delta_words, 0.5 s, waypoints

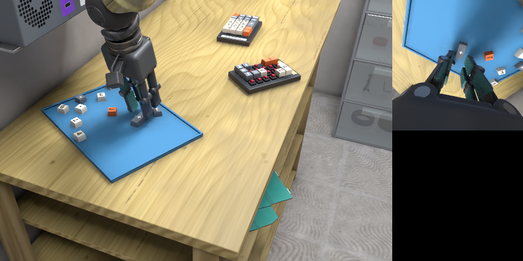R -102 491 738, 13 97 22, -85 0 52, 25. Camera 539, 1 61 79, 100 -1 0

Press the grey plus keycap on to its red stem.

R down 11 near 1 tipaway 0
